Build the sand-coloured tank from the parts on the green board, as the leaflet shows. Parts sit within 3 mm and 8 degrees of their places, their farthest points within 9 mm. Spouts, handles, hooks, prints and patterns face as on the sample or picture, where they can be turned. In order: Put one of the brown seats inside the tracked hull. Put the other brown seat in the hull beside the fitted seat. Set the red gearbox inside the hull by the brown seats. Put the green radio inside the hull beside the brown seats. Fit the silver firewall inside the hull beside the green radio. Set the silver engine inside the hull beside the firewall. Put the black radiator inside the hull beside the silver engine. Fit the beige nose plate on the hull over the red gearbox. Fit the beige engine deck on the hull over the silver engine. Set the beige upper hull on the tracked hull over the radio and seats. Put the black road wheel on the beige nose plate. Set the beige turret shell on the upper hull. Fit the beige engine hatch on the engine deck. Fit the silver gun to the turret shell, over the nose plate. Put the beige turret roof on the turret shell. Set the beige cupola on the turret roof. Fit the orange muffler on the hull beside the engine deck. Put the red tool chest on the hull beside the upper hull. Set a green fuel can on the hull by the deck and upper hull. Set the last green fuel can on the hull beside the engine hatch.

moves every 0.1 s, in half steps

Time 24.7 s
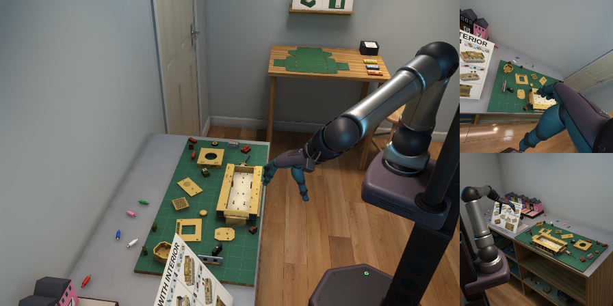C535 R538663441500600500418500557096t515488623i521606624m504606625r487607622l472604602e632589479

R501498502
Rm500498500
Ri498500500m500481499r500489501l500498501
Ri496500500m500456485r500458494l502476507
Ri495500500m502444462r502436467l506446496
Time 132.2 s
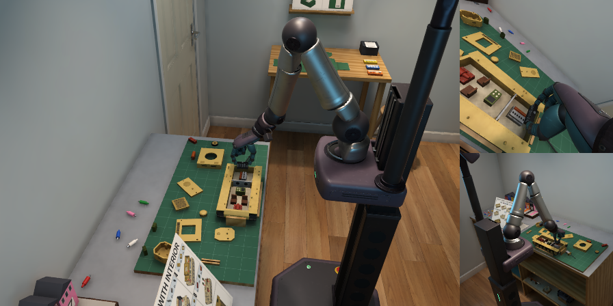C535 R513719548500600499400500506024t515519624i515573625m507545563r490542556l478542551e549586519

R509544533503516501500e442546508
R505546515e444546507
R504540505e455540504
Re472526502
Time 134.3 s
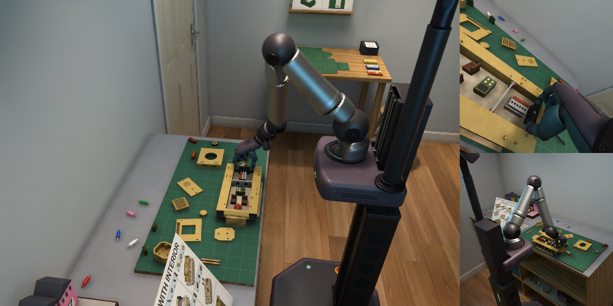C535 R515730552499600500401499514024t515520624i515573625m507545563r490542556l478542551e537597521

R502510499
hold
hold
hold
hold
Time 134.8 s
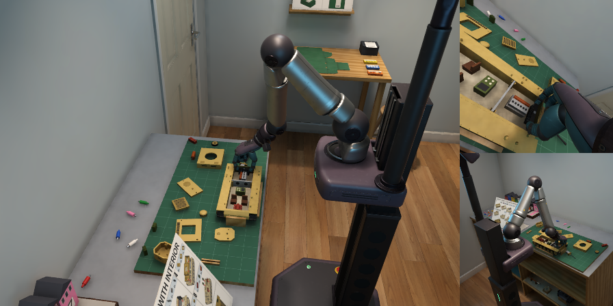C535 R515731551499600500401499514024t515520624i515573625m507545563r490542556l478542551e536598521

R503500501
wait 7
Rt501511498i501489498
Rt500503500i500497500
Rt500499500i500501500
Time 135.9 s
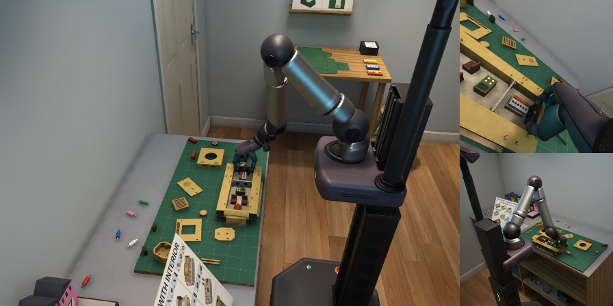C535 R515731552499600500401499514026t515519624i514574625m507545563r490542556l478542551e536598521

Rt500497500i500503500
Ri500502500
hold
R503496501
R503486501
R502474499
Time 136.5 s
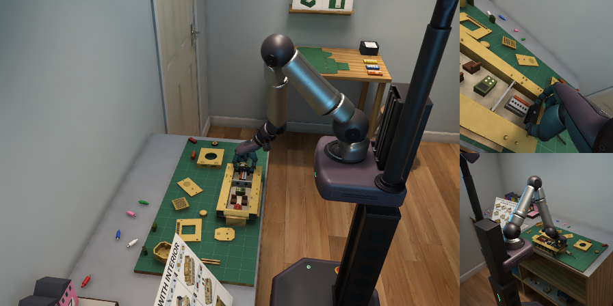C535 R515731552500600500401500514028t515518624i514576625m507545563r490542556l478542551e536597521

R502466499t500499500
R503466501m500499505r500499502l500499502
R503476501m500499506r500498506l501498505
R501486502m500500506r500500505l500499504
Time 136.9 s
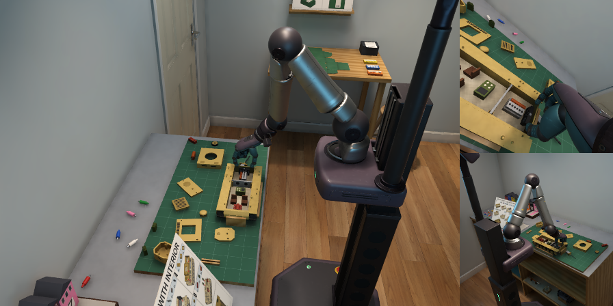C535 R515726551499600500401499514029t515516624i514576625m507544567r490541558l478541553e542592521

Rm500500506r500499503
Rm500499505r500500502l500500502
Rr500500502
Ri501501500m500500502r500500502
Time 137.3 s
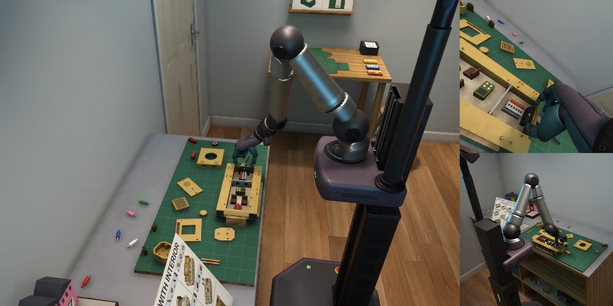C535 R515725551499600500401499514028t515516624i514576625m507543573r490541563l478540557e542592521

Rt500499500i501503500m499500502l501500501
Rt500492501i502510501m499501514r500499501
Rt500482501i504520501m498514535r500499501l501500501
Rt501477500i506521500m499544548r500500502
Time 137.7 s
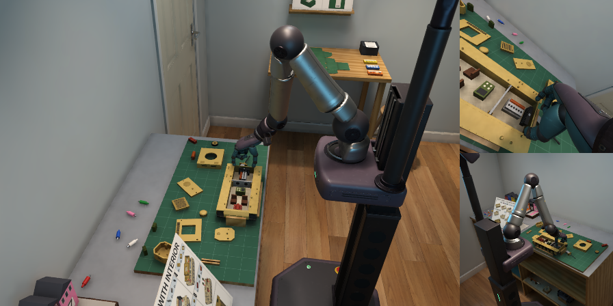C535 R515725551499600500401499514041t515509625i516587627m506544589r490540564l479540558e542592521

Rt501479498i506519498m501554537r500500502l500500501
Ri505511498m502549517
Rm502527502l500499501
Rm500512499
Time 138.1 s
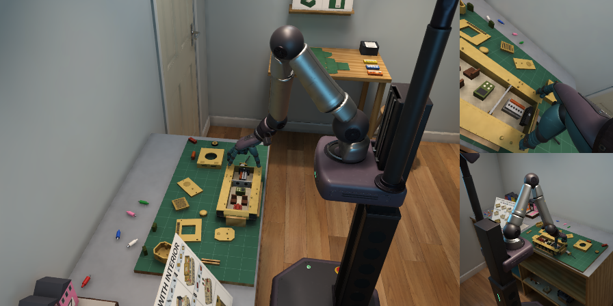C535 R515725551499600500401499514096t516489623i523605625m506604626r490540566l478539559e542592521

hold
hold
R495492498500494500500t500504501i500498501m500497500
R482486495500488500500t500517501i500488500m500487500
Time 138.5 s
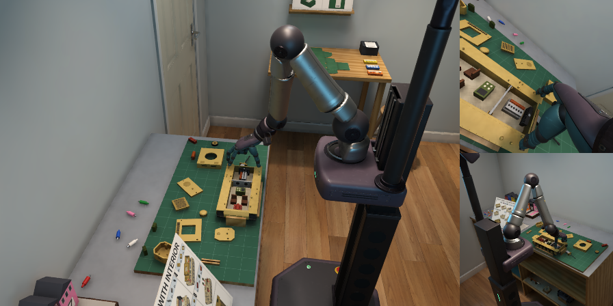C535 R514725551499600500401499513096t516490623i523603625m506604625r490540566l478539559e543591521

R461482492500478500500
R440482486500470500500i500490499m500488500
R414486481500464500500
R394488477500462500500m500499500e487510500
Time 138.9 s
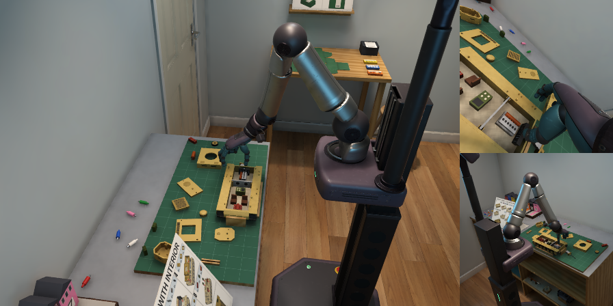C535 R503722549500600500400500496070t516505624i523591625m506591625r490540566l478539559e544590522

R384492475500462500500i500497500m500497500
R381496473501464502500
R381498473501464502500
R381500473501464502500
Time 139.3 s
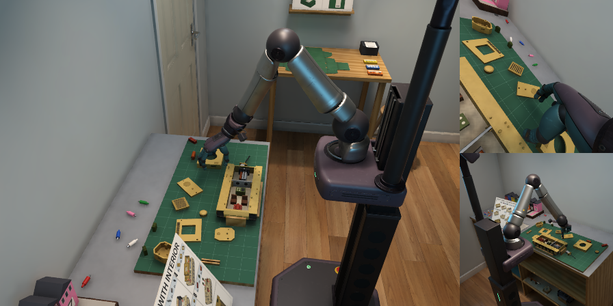C535 R483722545500600500403500474068t516505624i523588625m506588625r490540566l478539559e540594522

R382504474500462500500
R385510473500460500500
R400516477500458500500
R420522481501456502500
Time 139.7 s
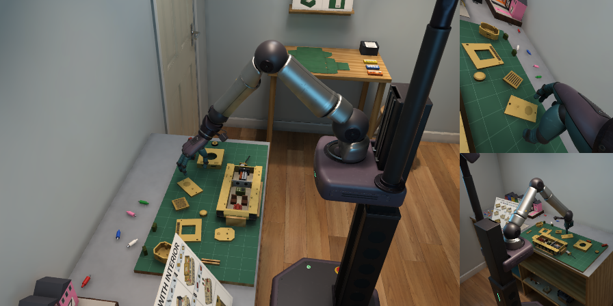C535 R465724540500600500412500453068t516505624i523588625m506588625r490540566l478539559e532603521

R448536489501460502500
R471548494501468502500
R488552499500478500500
R497546499
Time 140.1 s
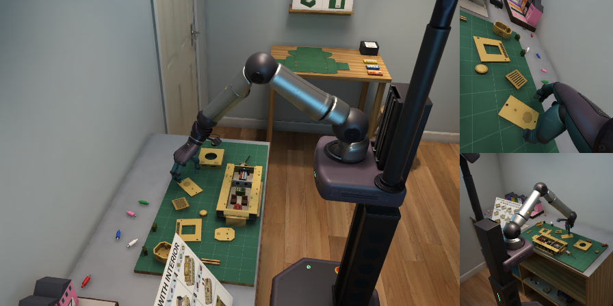C535 R459731539500600501422501438068t516505624i523588625m506588625r490540566l478539559e525612523

R500532500
hold
R503504501
hold
hold
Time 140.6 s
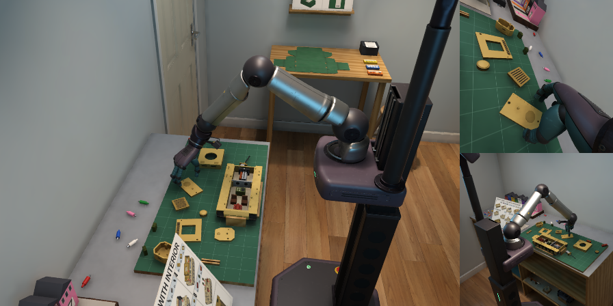C535 R459734539500600500422501437068t516505624i523588625m506588625r490540566l478539559e523615525

hold
R507508492
R511518486
R513528485
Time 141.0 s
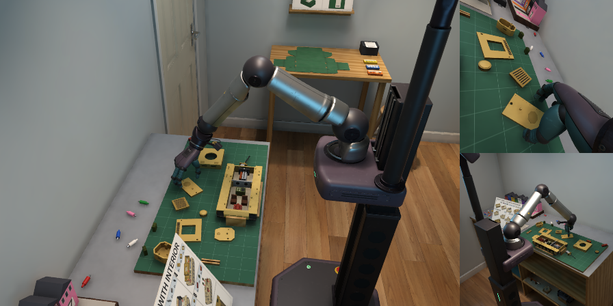C535 R460736538500600500422500437068t516505624i523588625m506588625r490540566l478539559e523616525

R511532490499500503500
R506532495
R505528497
R502518499
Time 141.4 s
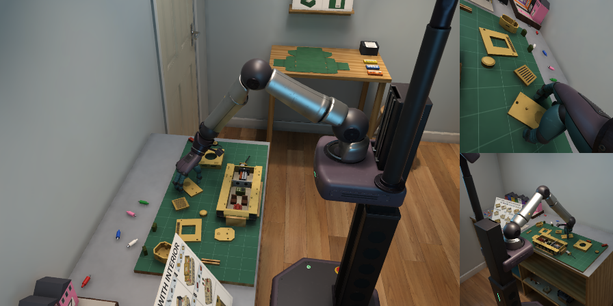C535 R461741537499600500422499437068t516505624i523588625m506588625r490540566l478539559e522618526

hold
hold
Rt499508500i501492500m500494500
Rt499513500i501488500m500488500
Rt499504500i500498500m500499500
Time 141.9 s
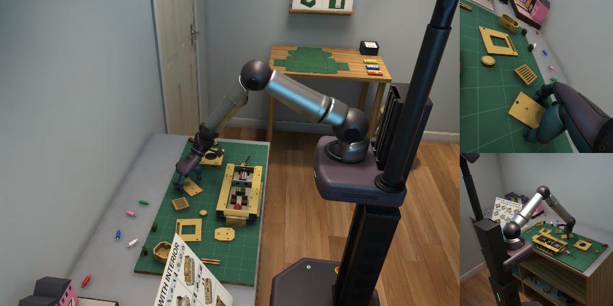C535 R461742537499600500422499437060t515508624i524582625m506584625r490540566l478539559e522619526

Rt500509500i499498500m500498500r500500498l501500499
R502502499500500500500t500512499i499497500m500498499r500500497l501500497
hold
Rt500511500m500496500r500500497
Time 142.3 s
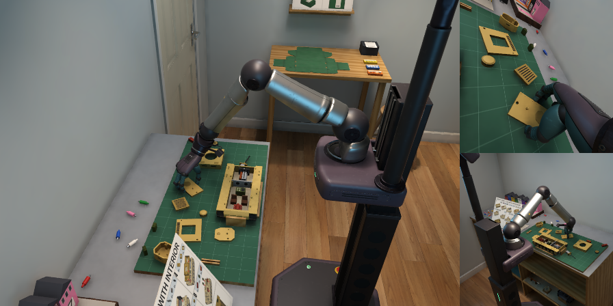C535 R461742537500600500422500437054t515512624i523580625m506581625r490540564l479539558e522619526

R502502499t501511500i500495500m500496500r500500497l501501497
hold
Rr500500497
Rt501511499r500501497l500500498
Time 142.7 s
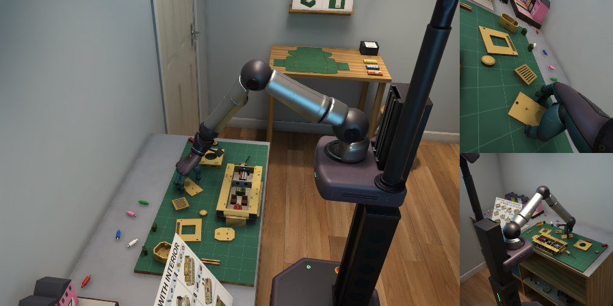C535 R461741537500600500422500437052t515513624i523579625m506580625r490540560l479540554e522619526

R502494499
R504476498
R508450494500492500500r500501498l500501498
R518424487500480500500
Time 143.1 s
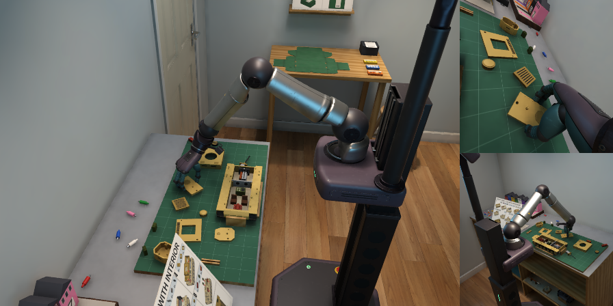C535 R461739536500600500423500436052t515513624i524580625m506580625r490541558l479540553e523617525

R534414473500468500500
R550418461500460500500i500494499r499501499l500501499
R569432445500456500500
R585450428500454500500
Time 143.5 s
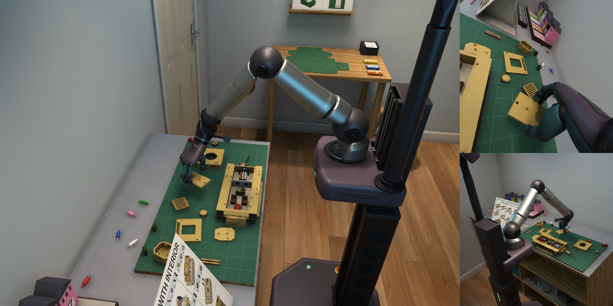C535 R469724529499600501440500420052t515513624i524579625m506580625r490542556l478542551e528607521

R598468418500454500500
R605484410499454498500
R609492408499458498500
R608498406499462498500
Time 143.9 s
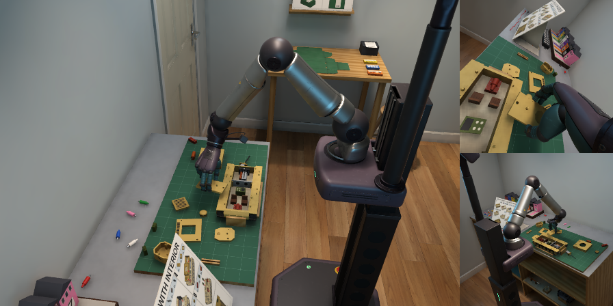C535 R486722514499600500462500408052t515513624i524579625m506580625r490542556l478542551e535598516

R607498409500466500500
R605500413500468500500
R592500423500470500500
R575502438499474498500
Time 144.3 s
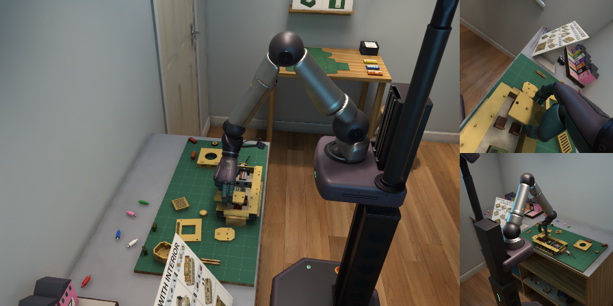C535 R502722500499600501479500402052t515513624i524579625m506580625r490542556l478542551e541593511

R553508457499480498500
R531516476499486498500
R515518490
hold
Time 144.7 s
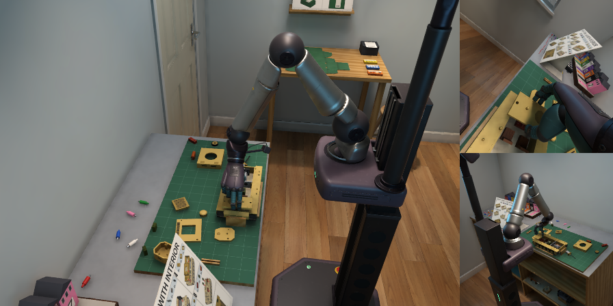C535 R507724496500600500487500401052t515513624i524579625m506580625r490542556l478542551e541593509

hold
hold
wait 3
R502498504t502510499i499495500r500501499
hold
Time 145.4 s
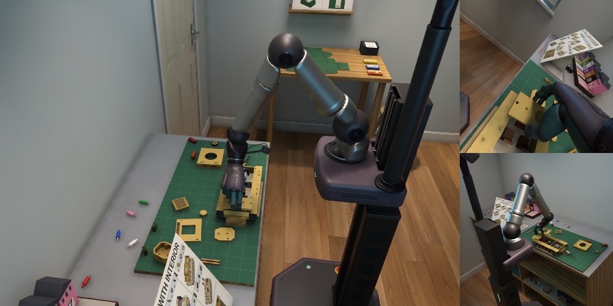C535 R507725496500600500487500401052t515513624i524579625m506580625r490542556l478542551e540593509

hold
R502500504501502502500
R503502507502506504500
R504504509503506505500
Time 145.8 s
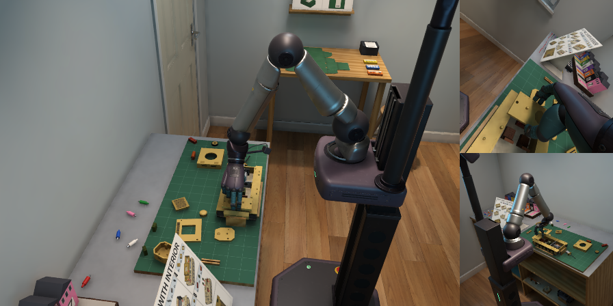C535 R507725496499600501485501401052t516513624i523580625m506580625r490543556l478542551e540593509

R503506507
R502508504
R503510501
R503510501
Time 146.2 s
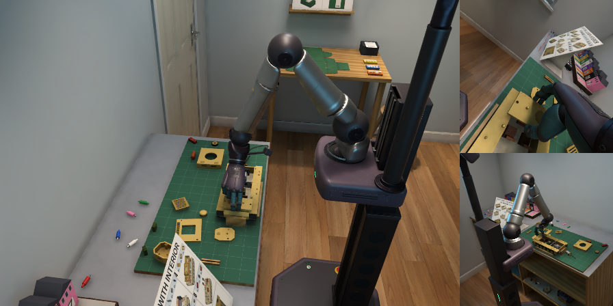C535 R507726497498600501484501401052t516513624i523580625m506580625r490543556l478542551e540593510

R503510501
R503498501
hold
hold
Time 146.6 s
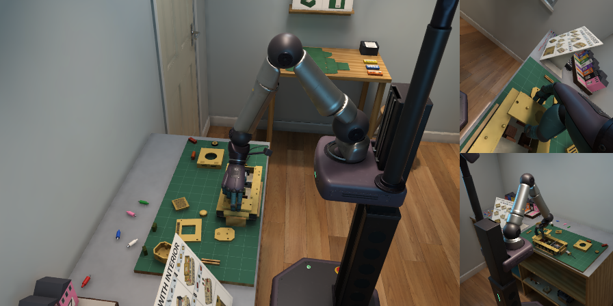C535 R507726497497600502484501401052t516513624i523580625m506580625r490543556l478542551e540593510

Rt499510499
hold
hold
hold
R501500502501498497500
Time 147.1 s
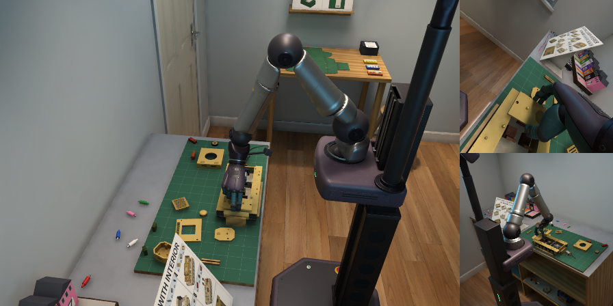C535 R508726497498600502484501401052t515513624i523580625m506580625r490543556l478542551e540593509

R500502500502496495500
R500504500
R500506500
R501506502
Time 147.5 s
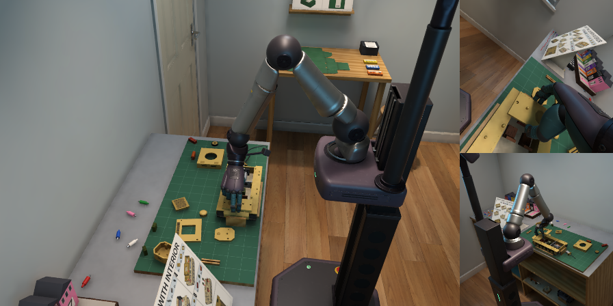C535 R507727497500600503486502401052t515513624i523580625m506580625r490543556l478542551e539594508

R501508502
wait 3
R503498501
hold
hold
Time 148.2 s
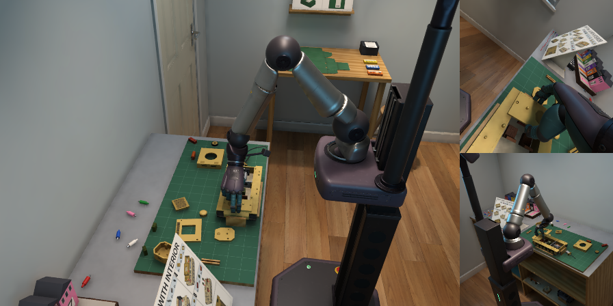C535 R507728497500600502486502401052t515513624i523580625m506580625r490543556l478542551e539595509

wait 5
Rt500507500i500495500
Rt500502500i500498500m500499500
Rt500499500i500501500m500501500
Rt500497500i500504500m500504500
Rt500497500i500504500m500504500
hold
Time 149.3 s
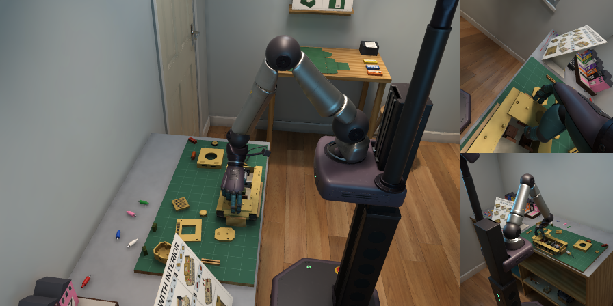C535 R507728497500600502486502401058t515510624i524583626m506583625r490543556l478542551e539595509

Rt500498500i500502500r500499502l500499502
Rr500499504l500499503
R503496501r501497505l501498506
R501486502r500499506l500500504
R501476502500502500500l500500502
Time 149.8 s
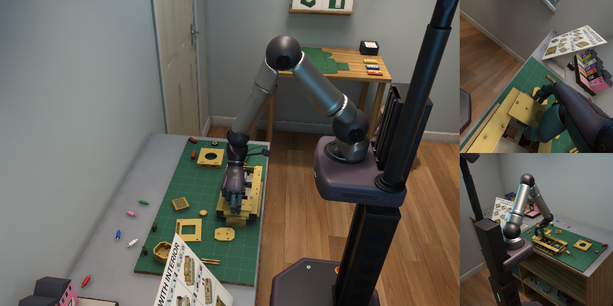C535 R507727497500600502486502401061t515509624i524585626m506585625r490540561l478540556e539594508

R493474499500506500500r500500504l500500502
R485476496500514500500t500494500i500506500m500507500r500500502
R469484490500524500500t500482500i500518500m500518500r500500502
R455488484500534500500t500481499i500519499m500519500r500500502l501500502
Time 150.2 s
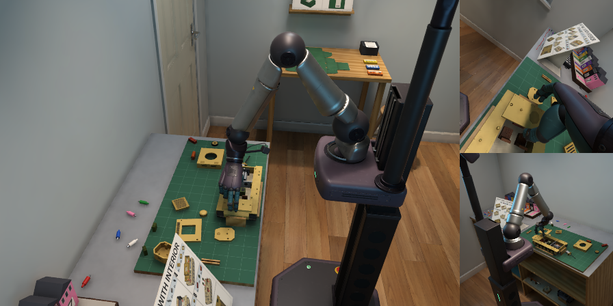C535 R505723496500600503479503402075t515502625i524592626m506591625r490540565l478540558e542592508

R442492481500542500500
R437496479498546501500
R440498480498546501500l500499501
R444498480498546501500
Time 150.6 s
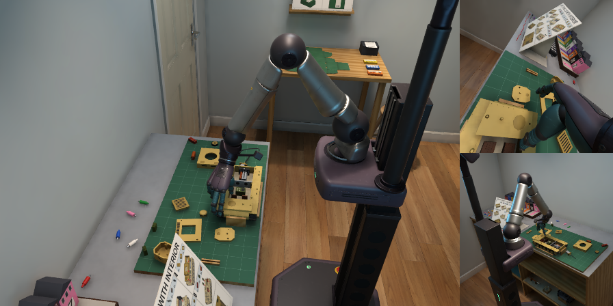C535 R495723492501600502456502410096t515489623i524605625m506604625r490540566l479540559e541592506

R445498482501546502500
R445498482501546502500
R440498480501546502500
R434500478499546503500
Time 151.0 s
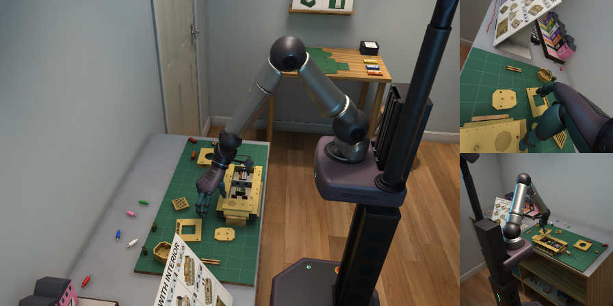C535 R485723489501600502434502425096t515489623i524605625m506604625r490540566l478539560e541593503

R432502477499548503500
R434502478498548501500
R440504480499548503500
R448506483501546502500
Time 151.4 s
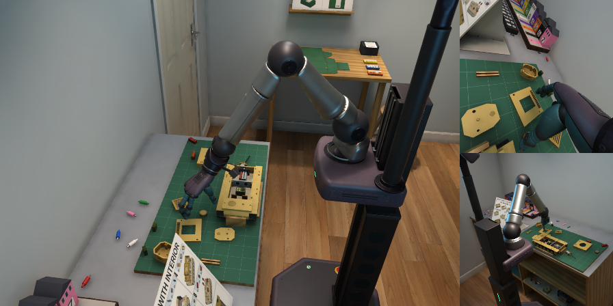C535 R474723485501600501416501446096t515489623i524605625m506605625r490540566l478539560e539596499

R457508485501546502500
R464510489501546502500
R472512491501546502500
R477516493501546502500
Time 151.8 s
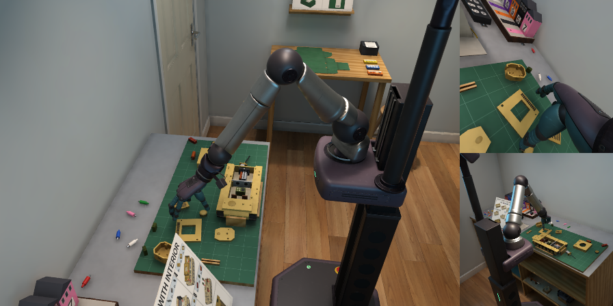C535 R467725483501600501405501470096t515489623i524605625m506605625r490540566l478539560e538599492

R487524495500544500500
R493534499498540501500
R498540501499530503500
R501540502501518502500
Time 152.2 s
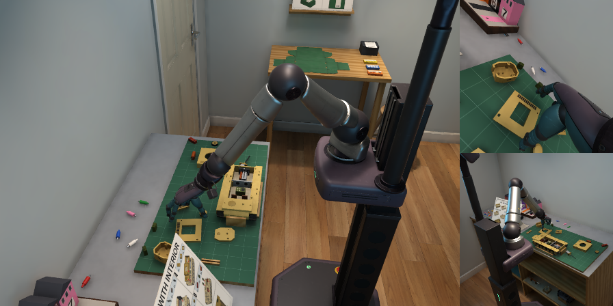C535 R465731482501600500400501493096t515489623i524605625m506605625r490540566l478539560e539605479

R501528502
R501514502
hold
hold
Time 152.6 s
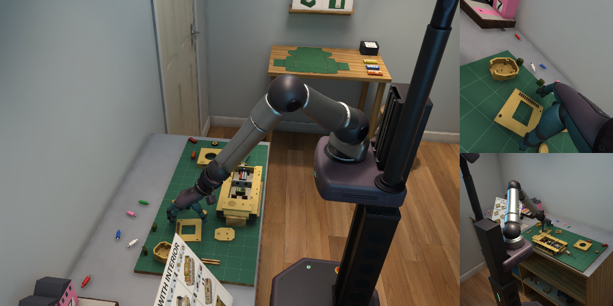C535 R465734482501600501400501496096t515489623i524605625m506605625r490540566l478539560e538609474

hold
R504510494
R503520488499500503500
R503528483
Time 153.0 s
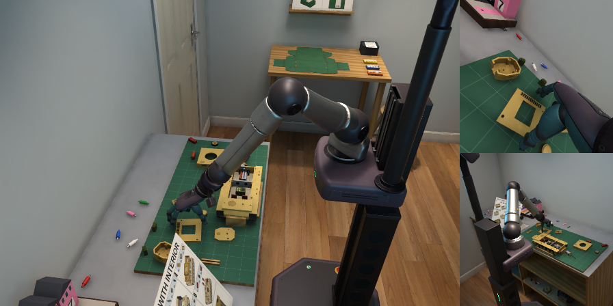C535 R465736481500600501400500496096t515489623i524605625m506605625r490540566l478539560e538610472

R504530485
R503528492
R504526498
R503518501
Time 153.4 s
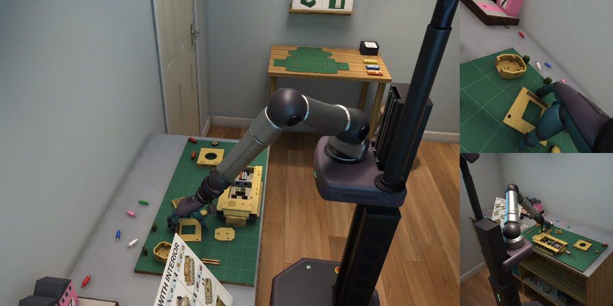C535 R465741479500600500400500496096t515489623i524605625m506605625r490540566l478539560e538615468

hold
hold
R503502501t500504501i500495501m500494500
Rt500511501i500488501m500488500
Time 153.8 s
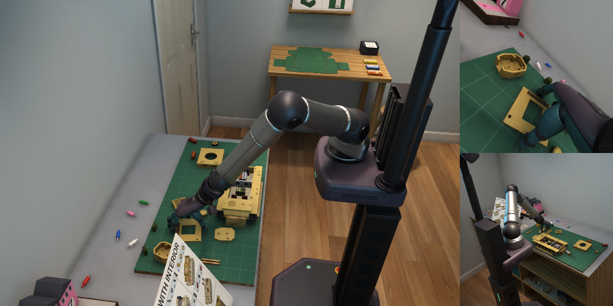C535 R465742479499600500400499496096t515491624i524602625m506603625r490540566l478539560e538617466

Rt500507501i500489500
Rt500505500i500497499m500494500
Rt500502501i500501500m500499501
Rt500507502i500498501m500498501r500500499l500500499
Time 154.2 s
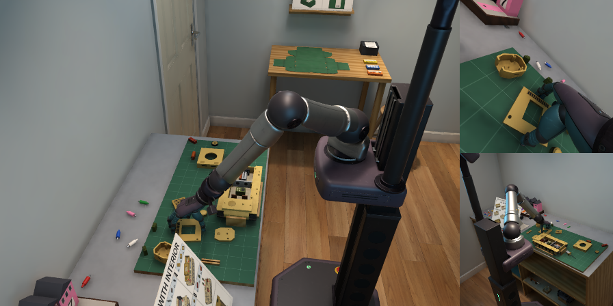C535 R464742479499600500400499496087t515495624i524597625m506598625r490540566l478539560e538617466

Rt500512502i500494502m500495501r500500497l501500497
Rt500515501i499492501m500493500
Rm500492500r500500497l501501497
Rt500512501i499492501r500500497l501501497
